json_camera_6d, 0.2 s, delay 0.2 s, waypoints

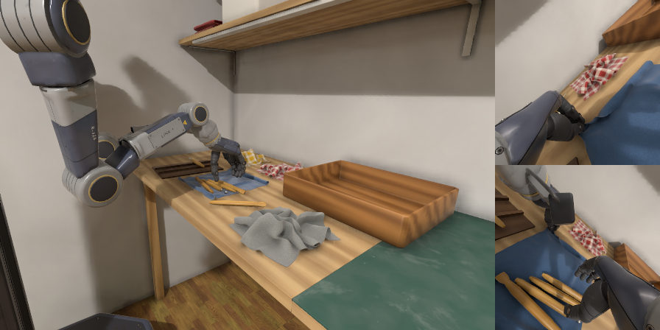R -71 32 874, 2 96 29, 76 -20 62, 58, tips 15 10 125, 21 83 126, 4 83 126, -13 84 122, -27 86 109. L -49 1 1074, 25 90 35, -89 35 -27, 0, tips 14 -41 125, 21 -52 126, 6 -48 126, -13 -47 122, -28 -49 109. Base. Camera 1070, 1 -96 -27
{"right": {"position": [-0.071, 0.032, 0.874], "rotation": [-0.650, -0.209, 0.731, 0.760, -0.198, 0.619], "gripper": 0.058, "thumb": [0.015, 0.010, 0.125], "index": [0.021, 0.083, 0.126], "middle": [0.004, 0.083, 0.126], "ring": [-0.013, 0.084, 0.122], "little": [-0.027, 0.086, 0.109]}, "left": {"position": [-0.049, 0.001, 1.074], "rotation": [0.370, 0.247, -0.895, -0.895, 0.354, -0.272], "gripper": 0.000, "thumb": [0.014, -0.041, 0.125], "index": [0.021, -0.052, 0.126], "middle": [0.006, -0.048, 0.126], "ring": [-0.013, -0.047, 0.122], "little": [-0.028, -0.049, 0.109]}, "base": [0.000, 0.000, 0.000]}

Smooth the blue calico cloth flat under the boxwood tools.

{"right": {"position": [-0.085, 0.047, 0.877], "rotation": [-0.670, -0.202, 0.715, 0.743, -0.206, 0.637], "gripper": 0.058, "thumb": [0.015, 0.010, 0.125], "index": [0.021, 0.083, 0.126], "middle": [0.004, 0.083, 0.126], "ring": [-0.013, 0.084, 0.122], "little": [-0.027, 0.086, 0.109]}, "left": {"position": [-0.049, 0.002, 1.074], "rotation": [0.371, 0.251, -0.894, -0.895, 0.352, -0.273], "gripper": 0.000, "thumb": [0.018, -0.071, 0.111], "index": [0.019, -0.033, 0.118], "middle": [0.005, -0.038, 0.121], "ring": [-0.013, -0.048, 0.122], "little": [-0.028, -0.049, 0.109]}, "base": [0.000, 0.000, 0.000]}
